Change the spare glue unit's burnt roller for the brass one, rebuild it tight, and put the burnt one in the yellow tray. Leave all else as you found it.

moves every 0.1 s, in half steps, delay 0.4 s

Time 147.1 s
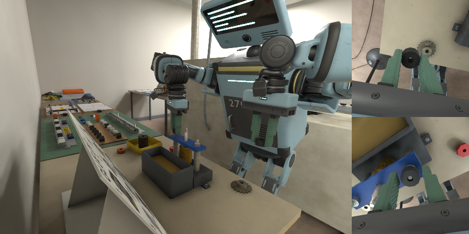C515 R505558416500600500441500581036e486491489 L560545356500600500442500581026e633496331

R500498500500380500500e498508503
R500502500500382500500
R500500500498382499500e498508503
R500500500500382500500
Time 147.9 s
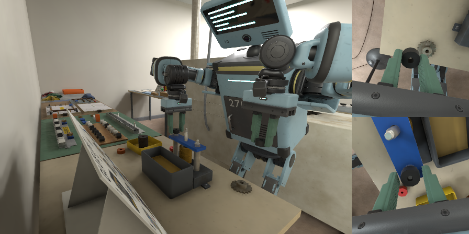C515 R505558416500600500432500426036e485496490 L560545356500600500442500581026e633495331

R500500500500380500500e498508503
R500500500498380499500
R500500500498382499500e499504502
R500500500499382502500
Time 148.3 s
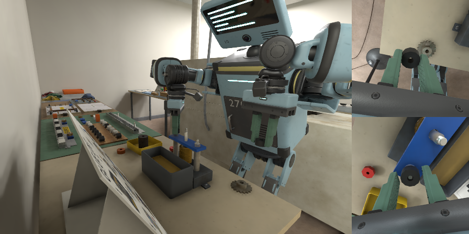C515 R505557416500600500503500400036e484499490 L560545356500600500442500581026e633496331

R500500500499380502500
R500500500500380500500e499508502
R500500500500390500500
R501500498500430500500
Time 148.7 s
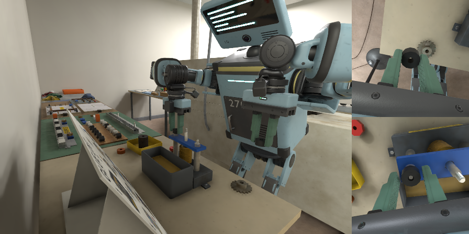C515 R505557416500600500586500449036e484500490 L560545356500600500442500581026e633496331

R500502500500474500500
R500500500
hold
hold
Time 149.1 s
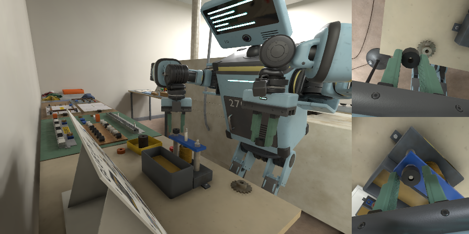C515 R505558416500600500600500509036e484502490 L560545356500600500442500581026e633496331

hold
R500500500500500500480
hold
hold
hold
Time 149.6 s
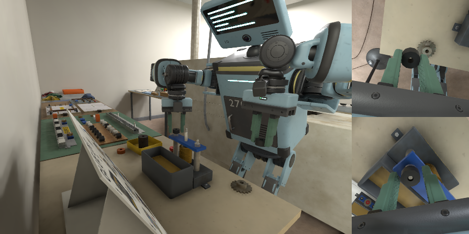C515 R505558416500600500599500511033e484502490 L560545356500600500442500581026e633496331

R500500500500526500500
R500500500500574500500e500488503
R500500500500608500500
R500500500500618500500
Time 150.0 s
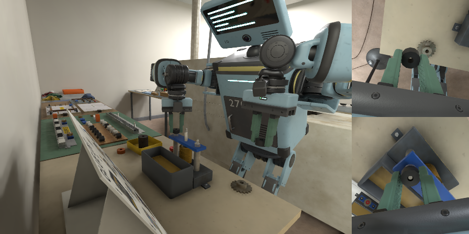C515 R505558416500600500600500509026e484502490 L560545356500600500442500581026e633496331

R500500500500618500500e501494498
R500500500501618498500
R500500500501618498500e502488501
R500500500500620500500
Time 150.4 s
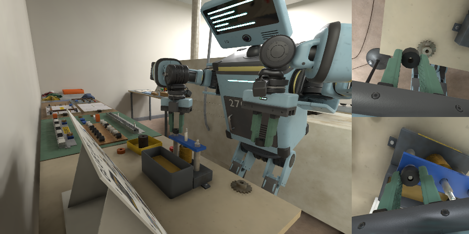C515 R505558416500600500584500445026e484501490 L560545356500600500442500581026e633496331

R499500502500620500500
R499500502501620498500e501492498
R499500502501620498500
R499500502500620500500e502486501
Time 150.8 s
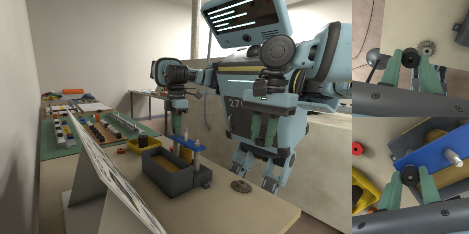C515 R505558416500600500511500401026e485498490 L560545356500600500442500581026e633495331

R499500502501618498500
R499500502501618498500
R499500502501620498500e503486500
R499500502501620498500
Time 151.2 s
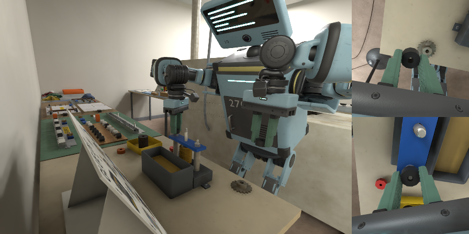C515 R505558416500600499430499429026e485496490 L560545356500600500442500581026e633496331

R499500502501620498500
R499500502501620498500e504484498
R499500502501620498500
R499500502501618498500
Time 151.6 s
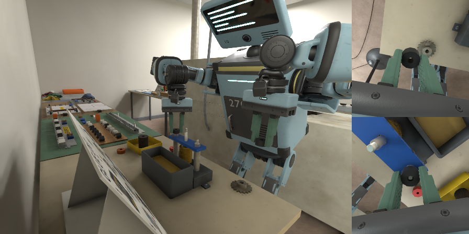C515 R505558416500600499400500509026e485494490 L560545356500600500442500581026e633496331

R499500502501618498500e504488498
R499500502501620498500
R500500500500620500500e506480499
R500500500500620500500
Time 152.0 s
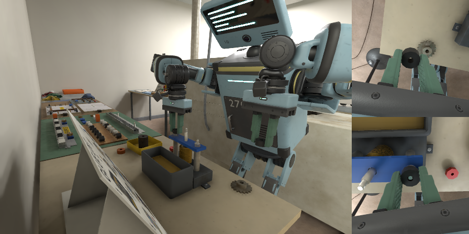C515 R505558416500600500444500583026e486491489 L560545356500600500442500581026e633496331

R500500500500620500500e507480497
R499500502500618500500
R499500502500592500510
R500500500500546500509
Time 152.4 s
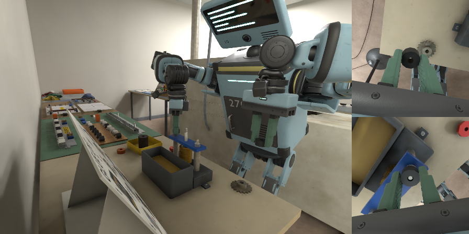C515 R505558416500600500530500596026e487488489 L560545356500600500442500581026e633496331

R500500500
hold
R500500500500472500500e501498498
R500500500500426500500
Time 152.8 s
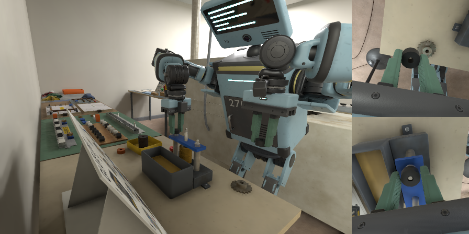C515 R505558416500600500581500559035e488485489 L560545356500600500442500581026e633495331

R500500500500394500500
R499502502500382500500e494516501
R500500500500380500500
R501498498500382500500
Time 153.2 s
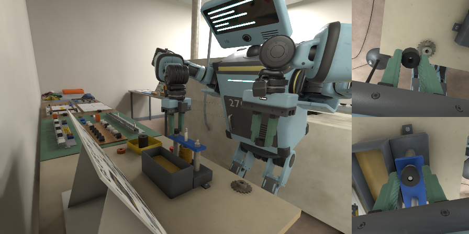C515 R505558416500600500564500577035e488486489 L560545356500600500442500581026e633495331

R501498498500382500500e495516504
R500502500500380500500
R500502500500380500500e497512500
R499502502500382500500
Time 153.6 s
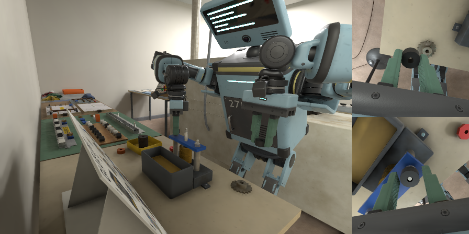C515 R505558416500600500482500598035e486490489 L560545356500600500442500581026e633496331

R500498500500382500500
R500500500500380500500e497512500
R500500500500380500500
R500500500500382500500e498508503
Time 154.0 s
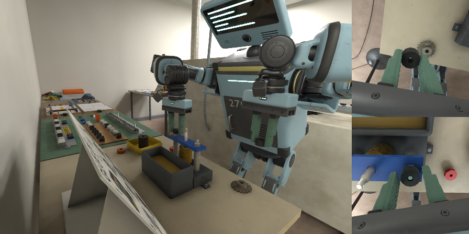C515 R505558416500600500408500538035e486493490 L560545356500600500442500581026e633495331

R500500500500382500500
R500500500500380500500e498508503
R500502500500380500500
R500500500498382499500e498508503
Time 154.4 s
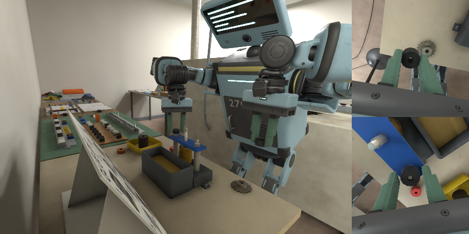C515 R505558416500600500412500452035e485496490 L560545356500600500442500581026e633496331

R500500500498382499500
R500498500499380502500
R500500500499380502500e500508497
R500500500500382500500
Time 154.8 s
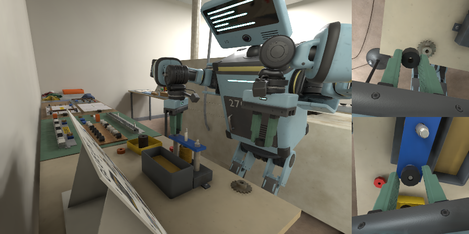C515 R505558416501600500481500402035e485498490 L560545356500600500442500581026e633496331

R500500500500382500500e500504500
R500500500500380500500
R500500500500380500500
R500502500500382500500e498506503
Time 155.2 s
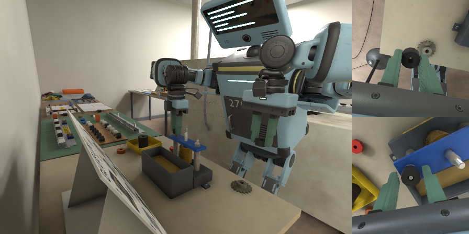C515 R505558416500600500555500417035e484500490 L560545356500600500442500581026e633496331

R501500498498408499500
R500500500498454499500
hold
R500500500
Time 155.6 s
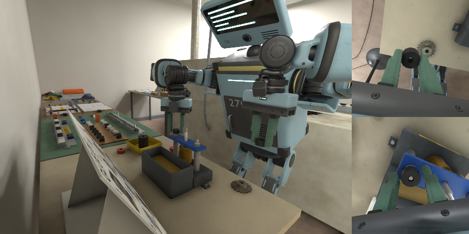C515 R505558416500600500600500490035e484501490 L560545356500600500442500581026e633496331

hold
hold
hold
R501500498
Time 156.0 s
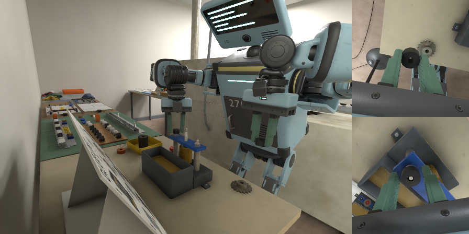C515 R505558416501600500599500510035e484502490 L560545356500600500442500581026e633496331

hold
hold
hold
R500500500500500500480
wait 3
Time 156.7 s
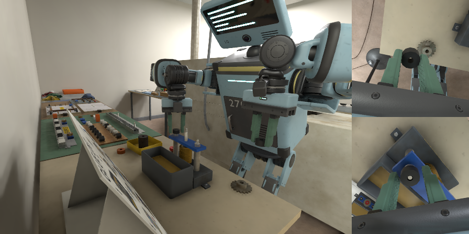C515 R505558416501600500599500510035e484502490 L560545356500600500442500581026e633496331

R502500501500526500500
R502500501502572501500
R502500501502606501500e502490497
R502500501500618500500
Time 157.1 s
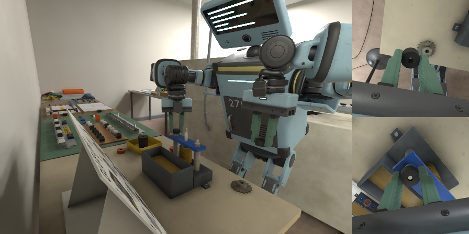C515 R505558416500600500599500510026e484502490 L560545356500600500442500581026e633496331

R502500501500620500500e502488497
R502500501501620498500
R502500501501618498500
R502500501501618498500e502490497
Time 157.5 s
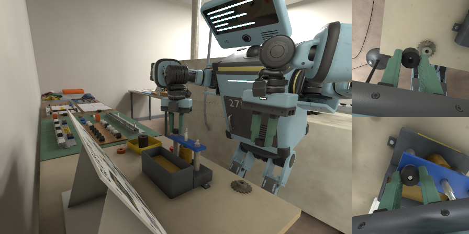C515 R505558416500600500577500436026e484501490 L560545356500600500442500581026e633495331

R503500500501620498500
R503500500501620498500e502490497
R503500500501618498500
R503500500501618498500e504488495
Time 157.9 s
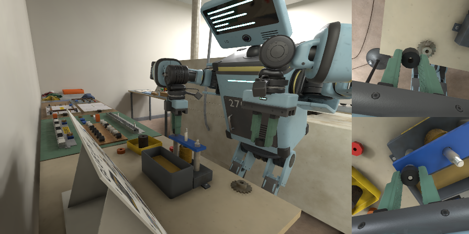C515 R505558416500600499500499400026e484499490 L560545356500600500442500581026e633496331

R503500500501620498500
R503500500501620498500
R503500500501620498500e503486500
R501502498501620498500
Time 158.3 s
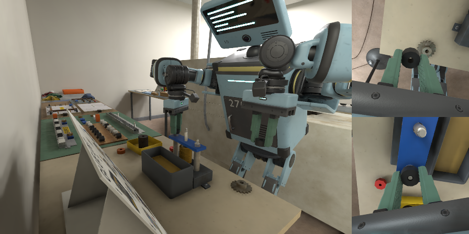C515 R505558416499600499430499429026e485497490 L560545356500600500442500581026e633496331

R501502498500618497500
R501502498500618497500e503488500
R501502498500620497500
R501502498500620500500
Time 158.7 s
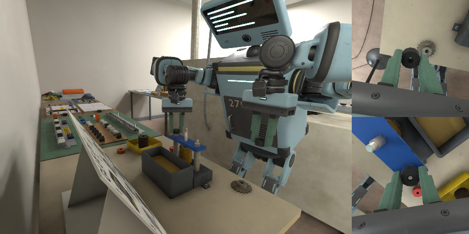C515 R505558416499600500402499521026e485494489 L560545356500600500442500581026e633496331

R500502500500618500500e503488500
R500502500500618500500
R500502500500620500500e506480499
R500502500500620500500
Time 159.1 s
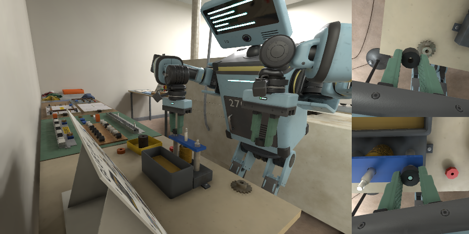C515 R505558416500600500445500583026e486492489 L560545356500600500442500581026e633496331

R500502500500620500500
R500502500500618500500e506482499
R500502500500592500510
R500502500500546500500
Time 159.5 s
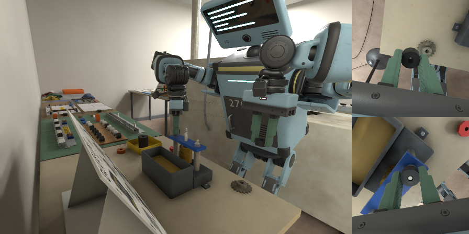C515 R505558416500600500540500592026e487488489 L560545356500600500442500581026e633496331

R500500500
hold
R500498500500474500500
R500500500500428500500
